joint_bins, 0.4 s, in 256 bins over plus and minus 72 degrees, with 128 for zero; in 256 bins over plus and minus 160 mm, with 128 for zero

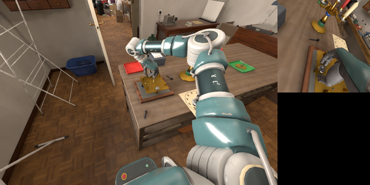R joints 105 34 -118 75 -90 108 -30, 580 -279 931, -1 0 -100, -42 -91 0, 33, tips 15 23 124, 24 70 125, 6 71 125, -10 40 66, -21 39 60. Torso joints 636. Base. Head -20 50. Camera 127 -30 1353, 60 -22 -77, -34 -94 0

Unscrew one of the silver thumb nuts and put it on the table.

120 118 125 85 168 140 178 65 128 132 128 128 125 128 128 124 128 128 128 128 128 128 128 129 128 128 128 128 128
